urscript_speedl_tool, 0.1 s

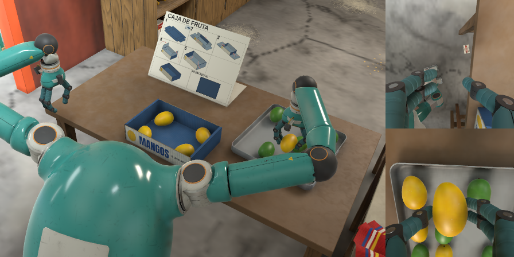R 380 930 1048, -1 100 1, -85 -1 53, 45, tips 0 -31 145, 12 30 147, -12 31 146. L -438 885 1159, 0 100 -1, 56 1 83, 39, tips 0 29 145, 12 -27 146, -12 -27 146. Base. Camera 1839, 3 64 76, 100 -5 0

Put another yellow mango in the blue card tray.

speedl(in_tool([0.038, 0.224, -0.037, -0.07, -0.06, 0.18]), a=5) # right
rq_move(194) # right
set_thumb([0.000, 0.000, 0.000]) # right
set_index([0.000, 0.000, 0.000]) # right
set_middle([0.000, 0.000, 0.000]) # right
speedl(in_tool([0.000, 0.000, 0.000, 0.00, 0.00, 0.00]), a=5) # left
rq_move(175) # left
set_thumb([0.000, 0.000, 0.000]) # left
set_index([0.000, 0.000, 0.000]) # left
set_middle([0.000, 0.000, 0.000]) # left
set_base([0.000, 0.000, 0.00])
